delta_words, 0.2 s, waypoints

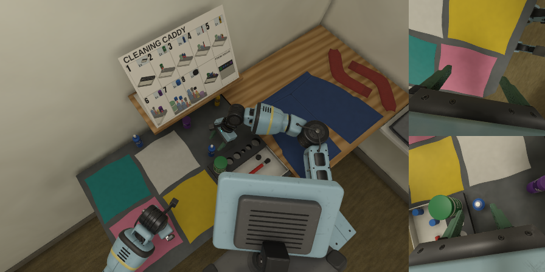R 59 1067 435, -36 91 -22, -53 0 85, 60. L -159 1027 67, 0 100 0, 60 0 -80, 110. Base. Camera 1210, 0 92 40, 100 0 0

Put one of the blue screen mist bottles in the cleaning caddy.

R left 1 down 8 away 6 ccw 5 L right 0 B500500500
